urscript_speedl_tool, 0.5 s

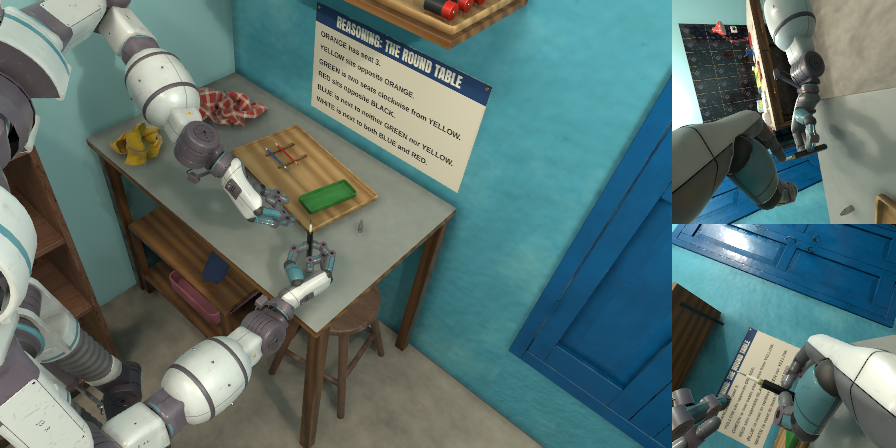R 19 1005 897, -6 -24 97, 100 -2 6, 0, tips 24 43 134, 27 69 136, 8 56 79. L -47 915 920, 81 50 31, -29 -11 95, 22, tips 21 -28 153, 22 -87 155, 8 -54 93. Base. Camera 1110, 6 72 69, 100 -8 0

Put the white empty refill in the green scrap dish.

speedl(in_tool([0.000, 0.000, 0.000, 0.00, 0.00, 0.00]), a=5) # right
rq_move(255) # right
set_thumb([0.000, 0.000, 0.000]) # right
set_index([0.000, 0.000, 0.000]) # right
set_middle([0.000, 0.000, 0.000]) # right
speedl(in_tool([-0.006, -0.075, 0.019, 0.10, -0.11, -0.15]), a=5) # left
rq_move(214) # left
set_thumb([0.000, -0.006, -0.001]) # left
set_index([0.001, 0.002, 0.000]) # left
set_middle([0.002, 0.000, 0.000]) # left
set_base([0.000, 0.000, 0.000])
